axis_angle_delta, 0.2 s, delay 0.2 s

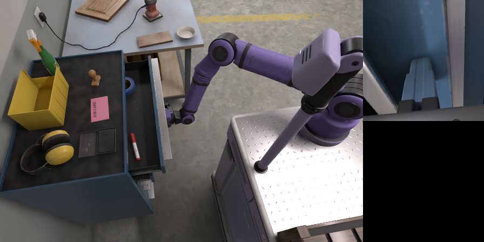R 488 640 19, 0 100 0, -1 0 -100, 0. Camera -144 567 1004, 52 -7 -85, -16 -99 -1

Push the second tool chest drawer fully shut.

position: 0.0 6.1 -0.1; rotation: -0.72 -0.38 -0.58 0.1
